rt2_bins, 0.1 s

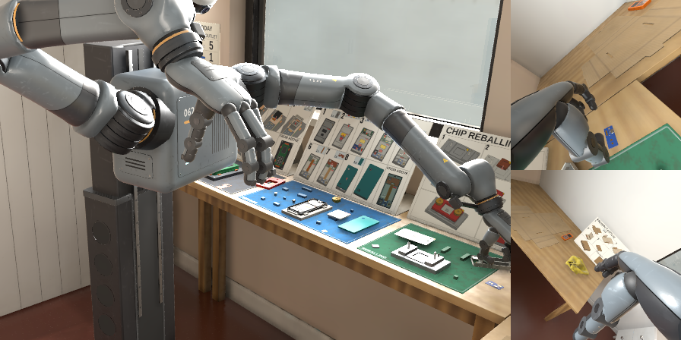R 467 -421 437, 1 0 -100, 100 0 1, 96, tips 17 -13 122, 29 106 123, 6 107 125, -18 107 121. L 743 301 45, 1 0 -100, -97 25 -1, 25, tips 17 -18 107, 27 -76 109, 6 -43 75, -13 -40 67. Base. Camera 874 -1014 667, -49 81 -32, 85 53 3

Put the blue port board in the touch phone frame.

0 128 128 128 128 128 128 0 128 128 128 128 128 128 128 128 128 128 128 128 127 129 124 128 128 130 186 128 128 128 128 128 128 128 128 128 128 128 128 128 128 128
